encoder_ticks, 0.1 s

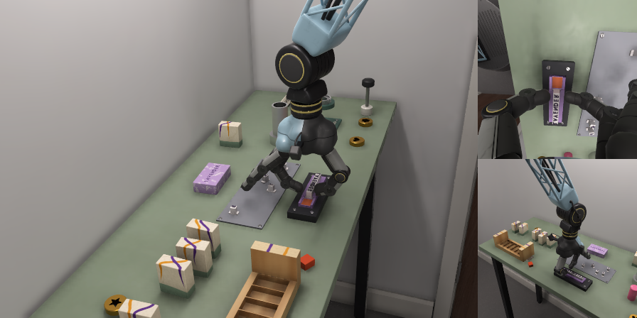R joints 22 36 -7 115 7 31 -19, 577 -272 36, -2 0 -100, 97 -26 -2, 24, tips 0 -25 158, 30 125 157, 0 22 160, -30 125 157. Torso joints 520. Camera 563 624 606, 15 -87 -48, -99 -13 -7
2297,2453,1968,3356,2129,2402,1835,24,0,-25,158,30,125,157,0,22,160,-30,125,157,520

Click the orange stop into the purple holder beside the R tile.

2296,2448,1967,3356,2128,2407,1836,24,0,-25,158,30,125,157,0,22,160,-30,125,156,520
